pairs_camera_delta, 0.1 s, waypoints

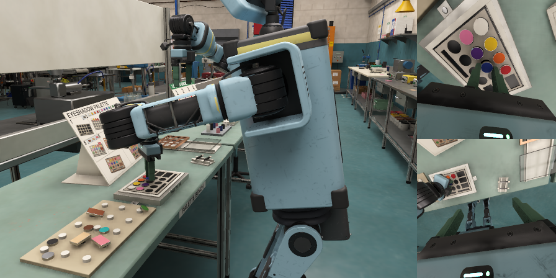R -98 -217 1229, 0 96 27, 31 -25 92, 110. L -205 129 1130, 0 96 26, -46 -23 86, 25. Base. Camera 467, 0 -97 -26

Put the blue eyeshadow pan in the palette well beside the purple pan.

R: position x=+0 y=+0 z=+0 rotation rx=-0.3 ry=+0.0 rz=+0.0 | L: position x=+0 y=+6 z=+2 grip=-3 | base forward=+0 left=+0 turn_left=+0.0
